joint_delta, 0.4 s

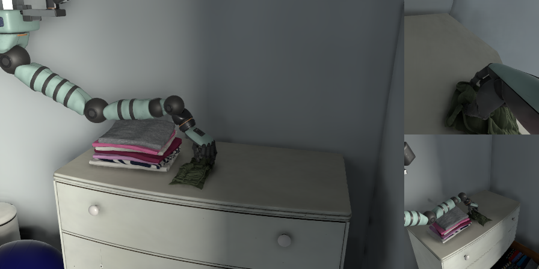R joints -5 55 50 21 -66 -7, 766 28 869, 2 0 -100, 99 -16 2, 20, tips 14 22 124, 23 70 126, 5 44 72, -11 40 64, -27 38 58. Torso joints 332. Base. Camera 1130 -1313 1447, -26 91 -32, 96 27 1

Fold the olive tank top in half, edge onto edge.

R516502582483435464504t501498500i500503500m500500502r500500502l500500501 B500500500
